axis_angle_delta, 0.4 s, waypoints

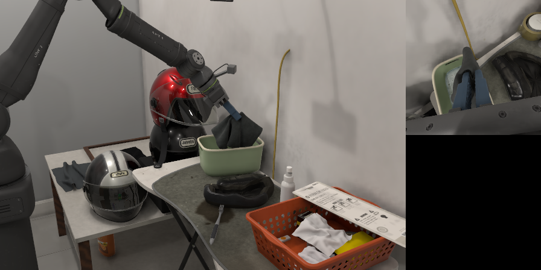R 735 -63 216, 60 -26 -76, -39 -92 0, 9. Camera 72 -1142 603, 42 84 -34, 89 -45 -1

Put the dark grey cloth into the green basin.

position: 0.6 4.1 -4.0; rotation: 0.19 0.33 0.92 4.2; gripper: 0.5
